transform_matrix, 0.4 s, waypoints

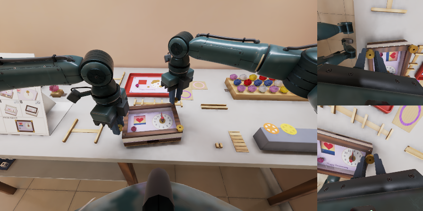R 518 -66 101, 1 0 -100, 58 -81 0, 22. L 377 129 103, 0 0 -100, 98 -21 0, 22. Base. Head 0 44. Camera 111 0 456, 72 0 -69, 0 -100 0
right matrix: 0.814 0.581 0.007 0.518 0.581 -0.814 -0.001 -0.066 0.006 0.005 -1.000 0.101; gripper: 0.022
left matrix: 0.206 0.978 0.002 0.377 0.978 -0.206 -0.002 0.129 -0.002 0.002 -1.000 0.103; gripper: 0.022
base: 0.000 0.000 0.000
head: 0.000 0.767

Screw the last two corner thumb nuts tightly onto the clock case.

right matrix: 0.814 0.581 0.007 0.528 0.581 -0.814 -0.001 -0.060 0.006 0.005 -1.000 0.087; gripper: 0.000
left matrix: 0.206 0.979 0.002 0.375 0.979 -0.206 -0.002 0.117 -0.001 0.002 -1.000 0.089; gripper: 0.000
